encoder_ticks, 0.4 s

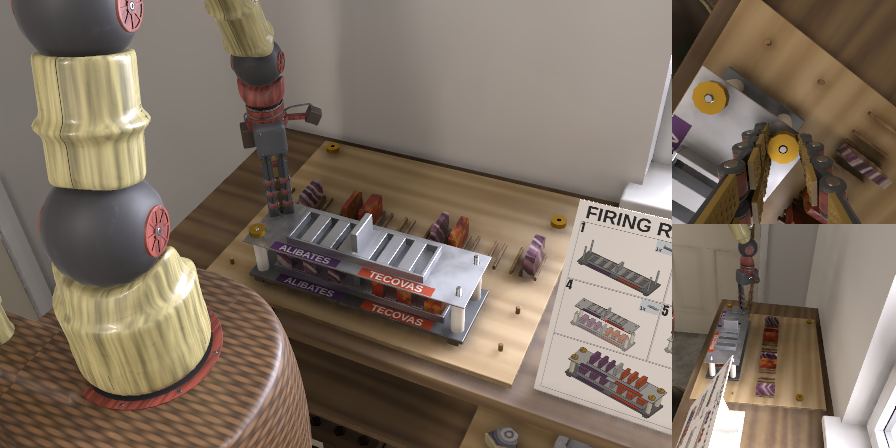R joints -13 18 41 95 0 26 -114, 520 114 130, -1 0 -100, 80 60 -1, 27. Torso joints 324. Base. Camera -388 -516 956, 67 38 -63, 44 -90 -8
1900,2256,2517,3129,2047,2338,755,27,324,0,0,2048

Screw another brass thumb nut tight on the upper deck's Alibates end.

1901,2260,2516,3126,2048,2344,1346,0,324,0,0,2048
